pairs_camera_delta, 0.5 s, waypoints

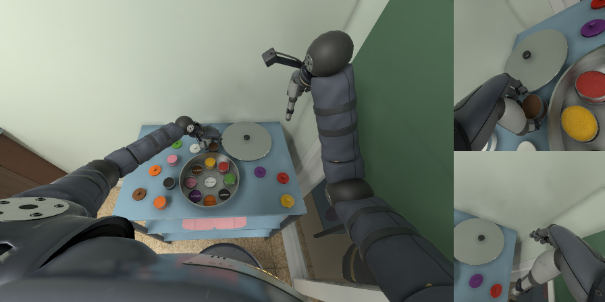R 194 -145 523, 0 57 82, 27 -79 55, 96, tips 15 -12 123, 21 106 124, 4 106 125, -13 107 122, -28 104 102. L -66 -24 833, 0 57 82, -82 47 -33, 28, tips 15 -16 124, 15 -75 125, 6 -44 68, -9 -40 61, -20 -40 55. Base. Camera 718, 0 -57 -82

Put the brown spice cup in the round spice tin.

R: position x=+0 y=+0 z=-1 | L: position x=-40 y=+11 z=-91 rotation rx=+0.2 ry=-7.1 rz=-10.2 grip=-15 thumb thumb_x=+1 thumb_y=-17 thumb_z=-3 index index_x=+2 index_y=+17 index_z=-4 middle middle_x=+0 middle_y=-1 middle_z=-5 ring ring_x=+0 ring_y=-1 ring_z=-4 little little_x=-1 little_y=-1 little_z=-4 | base forward=+0 left=+0 turn_left=+0.0
